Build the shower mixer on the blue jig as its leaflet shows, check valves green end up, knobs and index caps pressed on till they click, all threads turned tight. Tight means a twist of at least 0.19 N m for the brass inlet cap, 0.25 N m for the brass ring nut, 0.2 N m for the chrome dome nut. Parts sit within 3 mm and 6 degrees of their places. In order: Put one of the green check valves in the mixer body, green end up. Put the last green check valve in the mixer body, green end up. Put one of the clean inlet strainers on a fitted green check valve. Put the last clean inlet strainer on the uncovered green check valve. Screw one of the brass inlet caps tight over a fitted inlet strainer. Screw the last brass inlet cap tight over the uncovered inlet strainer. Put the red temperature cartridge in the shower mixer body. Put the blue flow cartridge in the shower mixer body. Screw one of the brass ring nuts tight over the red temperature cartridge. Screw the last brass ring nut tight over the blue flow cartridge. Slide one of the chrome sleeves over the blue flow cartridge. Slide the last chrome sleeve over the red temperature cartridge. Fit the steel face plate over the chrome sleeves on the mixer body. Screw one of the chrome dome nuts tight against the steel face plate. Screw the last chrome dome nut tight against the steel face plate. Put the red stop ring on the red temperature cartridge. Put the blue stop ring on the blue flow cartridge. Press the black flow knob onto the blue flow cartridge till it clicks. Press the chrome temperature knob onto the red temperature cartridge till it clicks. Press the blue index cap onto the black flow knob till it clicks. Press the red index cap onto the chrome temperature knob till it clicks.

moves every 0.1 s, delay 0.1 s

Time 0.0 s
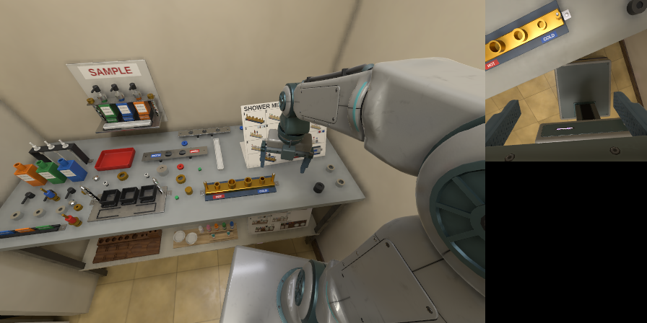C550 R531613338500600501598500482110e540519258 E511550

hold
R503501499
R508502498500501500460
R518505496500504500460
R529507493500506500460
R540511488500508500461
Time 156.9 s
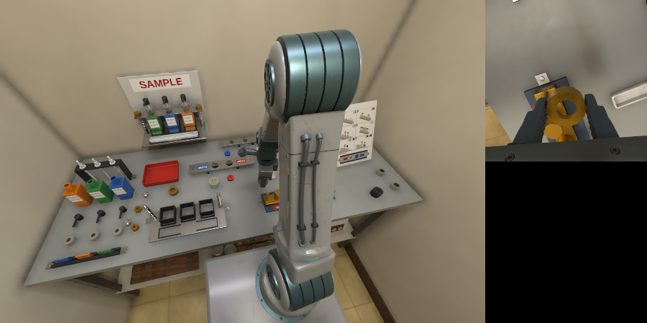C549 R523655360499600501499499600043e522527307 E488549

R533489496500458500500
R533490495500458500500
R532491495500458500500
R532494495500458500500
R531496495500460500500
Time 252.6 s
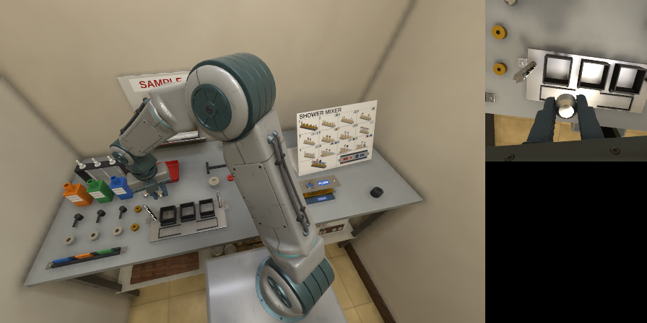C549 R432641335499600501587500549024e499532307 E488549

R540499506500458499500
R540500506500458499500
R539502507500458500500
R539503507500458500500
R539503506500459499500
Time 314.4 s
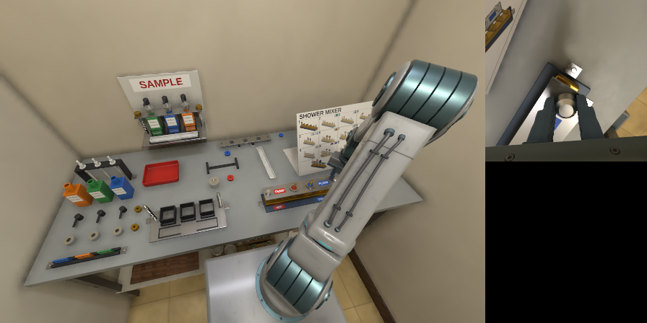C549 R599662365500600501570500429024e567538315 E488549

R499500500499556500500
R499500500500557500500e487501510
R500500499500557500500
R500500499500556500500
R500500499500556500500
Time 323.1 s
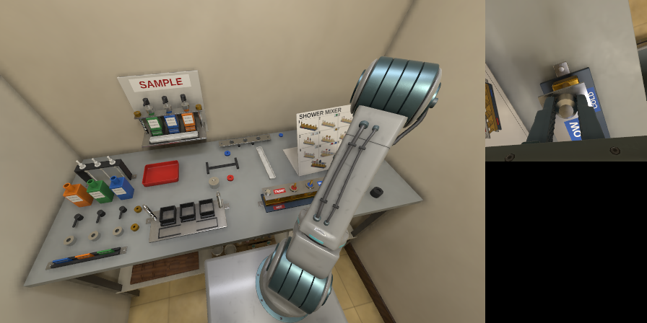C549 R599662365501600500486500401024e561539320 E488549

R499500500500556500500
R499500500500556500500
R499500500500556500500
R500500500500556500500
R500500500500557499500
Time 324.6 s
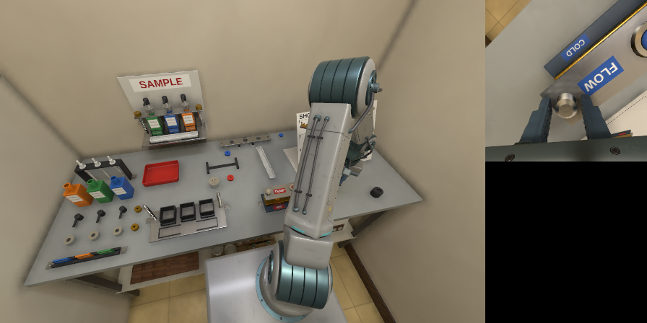C549 R599662365500600500408500540033e546542331 E488549

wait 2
R500494500
R499487499500499500500
R496479499500495500500
R491476498500489500504
R483478497500478500500
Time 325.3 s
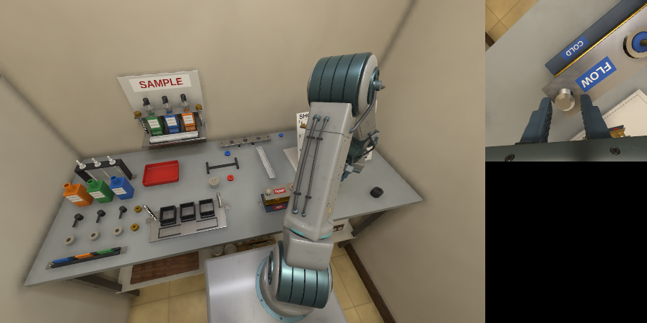C549 R598656365500600501407500536033e544540329 E488549

R474483494500467500500
R468488493500460500500
R466492493500457500500
R466495493499456500500
R466497493499456500500
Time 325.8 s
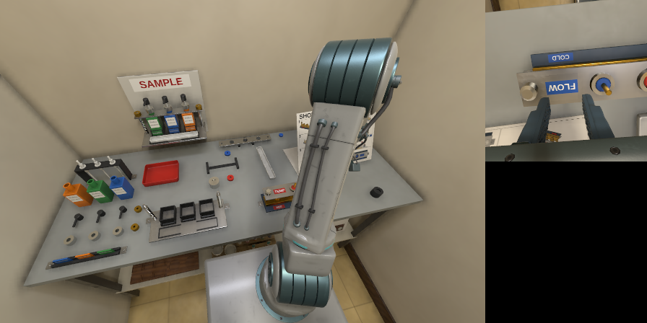C549 R583649362501600501404501472037e539531316 E488549

R465499493500456500500
R465500492500456501500
R465501493500456501500
R466502493499456500500
R466503493500456500500
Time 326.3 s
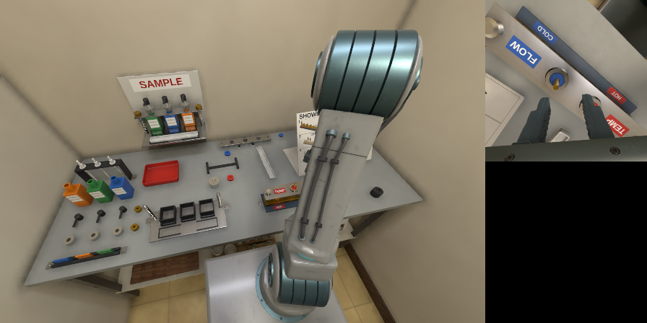C549 R565649358500600501454501411037e536526306 E488549

R465503493500456500500
R465504493500456501500
R465505493499456500500
R466505493499456500500
R466505493500456500500
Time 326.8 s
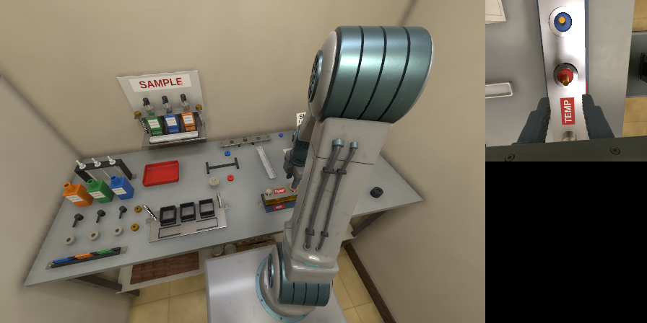C549 R547651355501600501532500405037e534524301 E488549

R466506492500457501500
R467507493500458501500
R470507493499462500500
R475507495500468500500
R482506496500478500500
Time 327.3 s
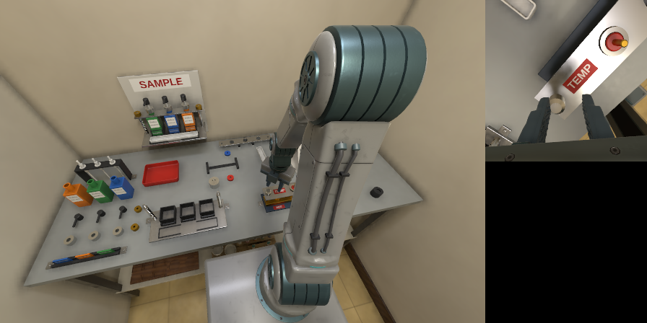C549 R530654351501600500588500452037e531524300 E488549

R490505498500487501500
R496503499500494501500
R499501500500498500500
hold
hold
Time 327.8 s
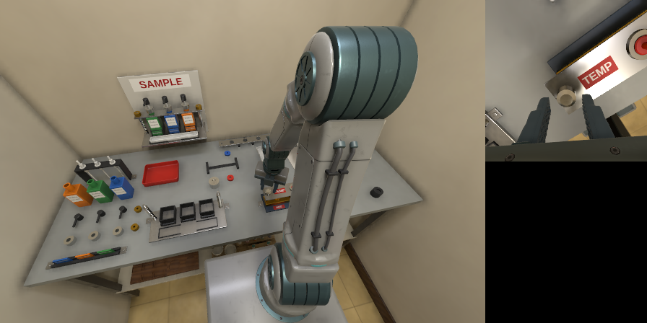C549 R526656350500600501595500468037e530524302 E488549

R501504500
R501508500
R501511500
R500511500
R500510499
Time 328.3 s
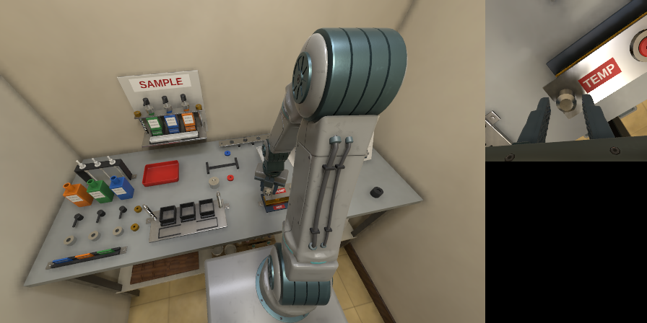C549 R526660350500600501595500468037e530525305 E488549

R500508500
R500505500
hold
hold
R500500500500500500463
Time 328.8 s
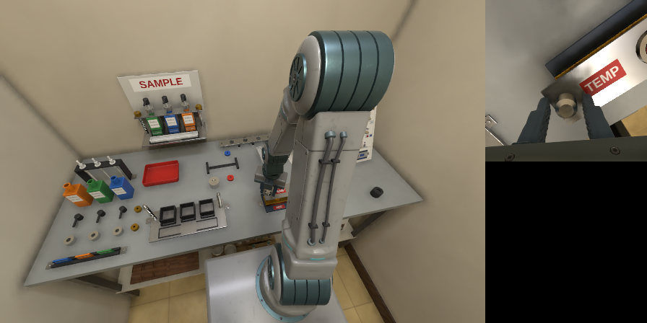C549 R526663350500600501595500468037e530527308 E488549

hold
hold
hold
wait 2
R500500500500518500500
R500500500500536500500e497500499
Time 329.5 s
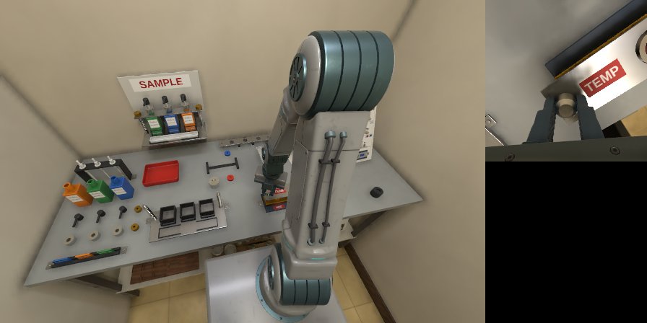C549 R526663350500600501594500466024e530527308 E488549

R500500500500545500500
R500500500500546500500
R500500500500546500500
R500500500500543500500
R500500500500528500500
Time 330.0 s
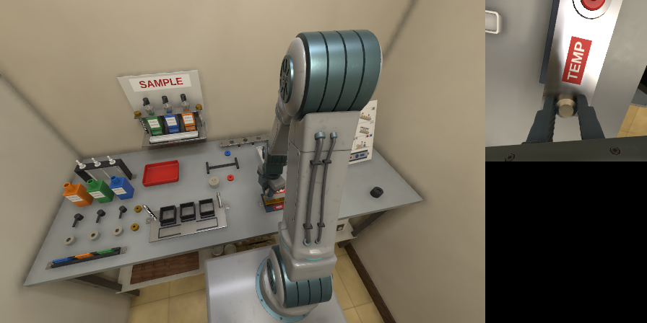C549 R526662350500600500542500409024e526527308 E488549

R500500500500512500500
hold
hold
R501500500500500500510
hold
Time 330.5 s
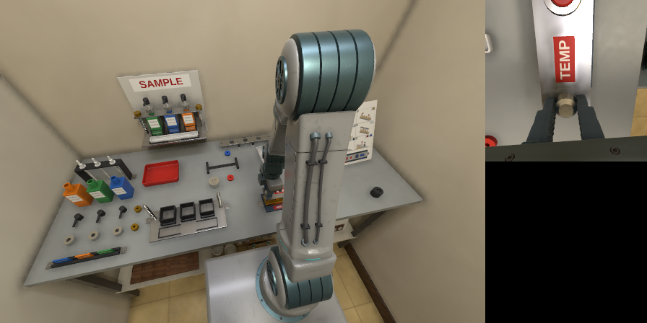C549 R526662350500600500527500404024e525527308 E488549

hold
hold
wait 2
R500493500
R499486500
R497479502500498500500
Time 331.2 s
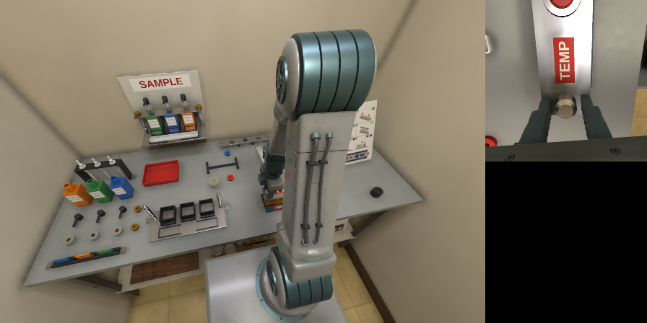C549 R527662350500600500526500404034e525526307 E488549

R494478505500493500521
R487483512500485500500
R479492517500478500500
R472502524500470500500
R468510527500465500500
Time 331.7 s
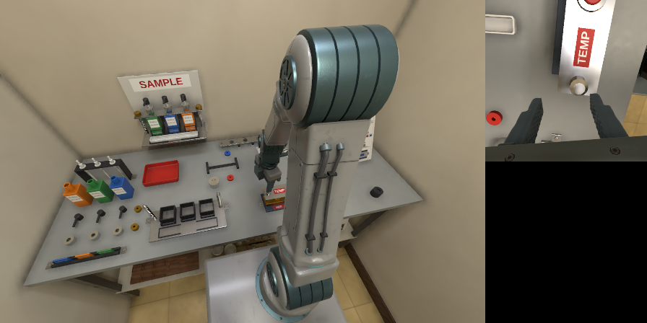C549 R521653355500600501545501411055e525524301 E488549

R466516529500463500500
R465519528500463500500
R466522528500464500500
R467524528500464501500
R467526527500465501500
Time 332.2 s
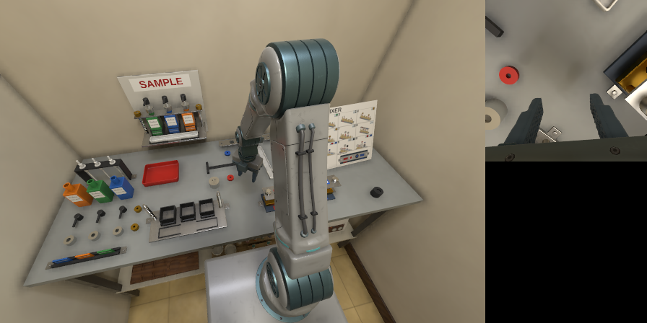C549 R504661369501600500590500456055e519532318 E488549

R468526526501466501500
R472526523501470500500
R477523519501475500500
R484518513500483500500
R492513507500491501500
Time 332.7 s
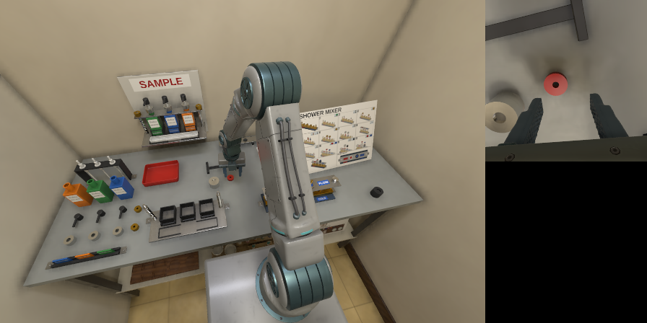C549 R488674381500600500599500512055e513546334 E488549

R497507503501496501500
R499502501501499500500
hold
hold
R501500500
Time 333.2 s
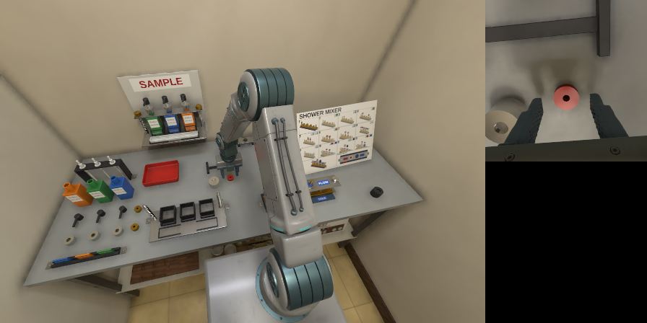C549 R486678384500600501598500521055e512549338 E488549

hold
R501500500
hold
hold
hold
R500506500
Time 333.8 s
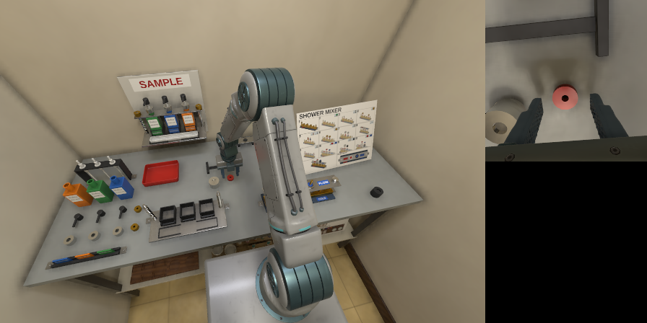C549 R486678384500600501598500521055e512549338 E488549

R500512500
R500513500
R499509500
R500504500
hold
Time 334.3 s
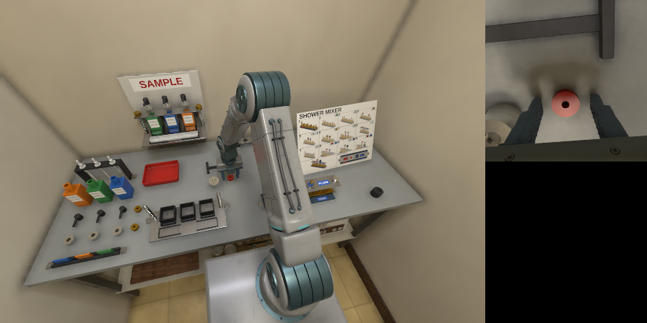C549 R486682384500600501598500521055e511552340 E488549

hold
R500500500500500500460
R500500500500500500460
R500500500500500500460
hold
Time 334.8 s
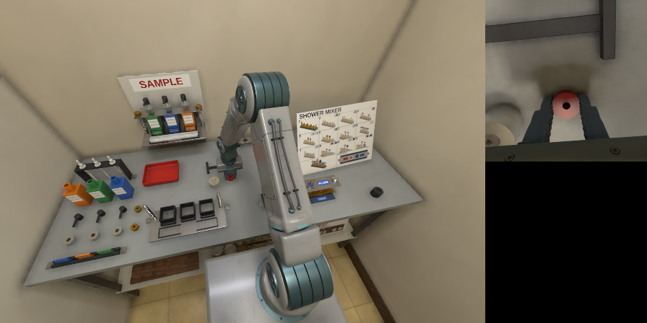C549 R486683384500600501598500521030e511552340 E488549

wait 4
R500494500
R502487499
R507479497
R515473494
R528468488
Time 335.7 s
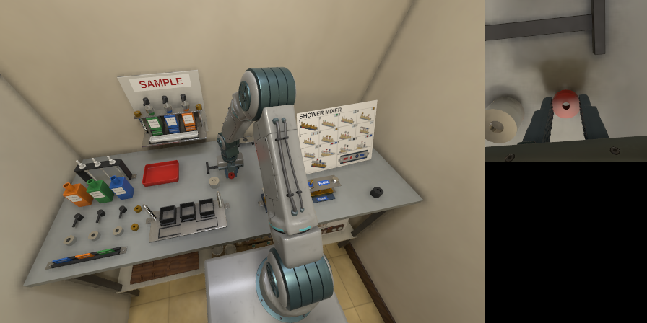C549 R488676383500600501598500521030e513548337 E488549

R539466484
R548468481
R552472479
R553476478
R554478478
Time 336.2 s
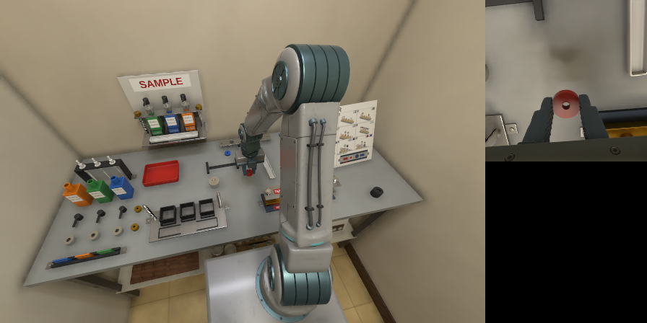C549 R511660374500600501598500521030e526534323 E488549

R556480477
R556482477
R556485477
R554489478
R547494481
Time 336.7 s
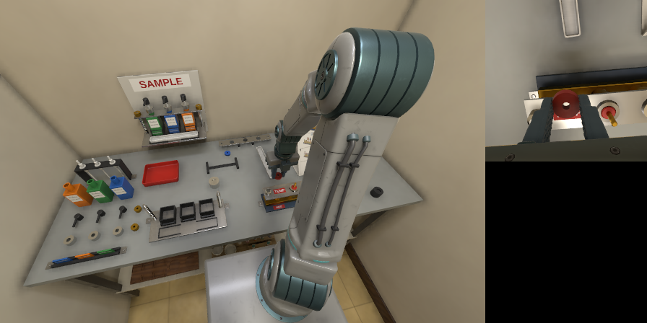C549 R540651362500600501598500521030e538526306 E488549

R538498485
R524502490
R513505494
R505504498
hold
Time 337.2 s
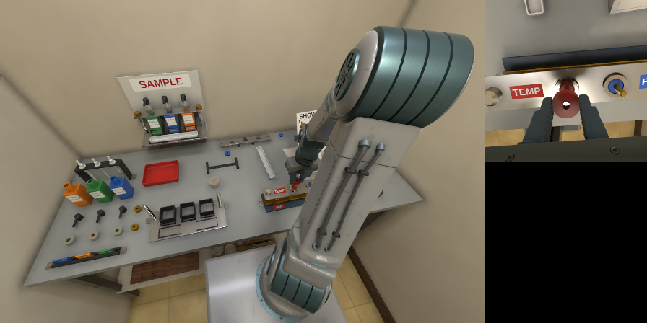C549 R554651356500600501598500521030e542525301 E488549

hold
R500500500
hold
R500503500
R500507501
R500511501
R500512500
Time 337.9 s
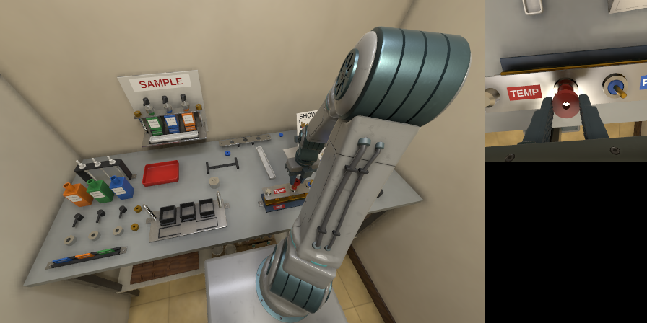C549 R554653356500600501598499521030e543525302 E488549

R500514500
R500513500
R500511500
R500508500
R500505500
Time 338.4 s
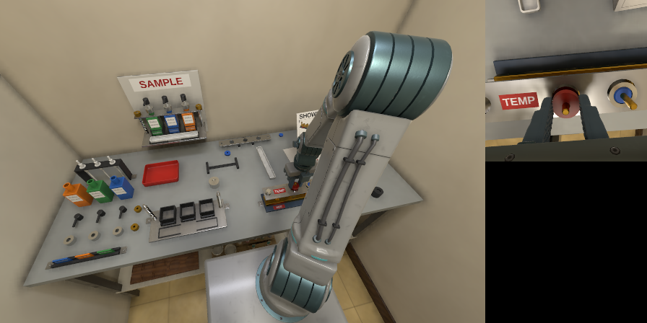C549 R554659356500600501598500521030e545528307 E488549

hold
hold
R500500500500500500514
hold
hold
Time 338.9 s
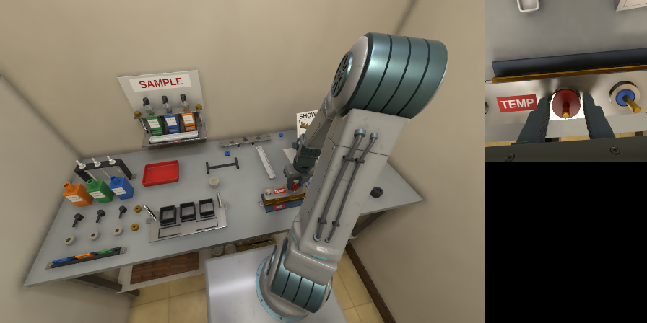C549 R554660356500600501598499521044e545528308 E488549

hold
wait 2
R500494500
R499489501
R495484504
R489484510500500500511
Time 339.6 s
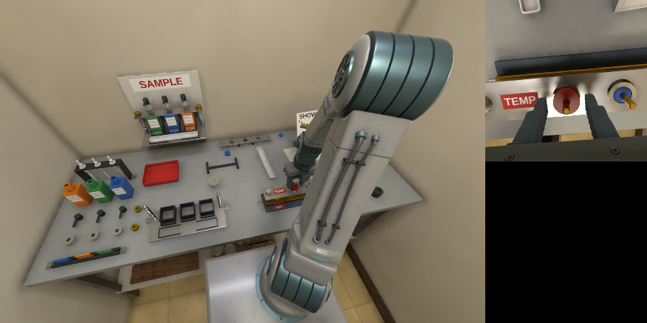C549 R554657356500600501598499521044e544527307 E488549

R479486520
R469491530e494504512
R460498537
R456503542
R453507544
